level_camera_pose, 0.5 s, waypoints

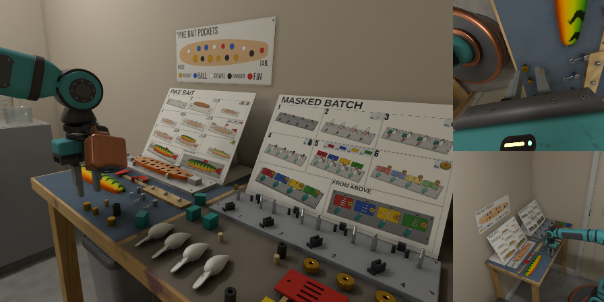R -312 250 573, 0 100 1, 65 0 76, 27. Base. Camera 300, 1 26 97, 100 -3 0
R422562393500600501565500576027 B500500500

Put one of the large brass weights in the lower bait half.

R421565391500600500565500576027
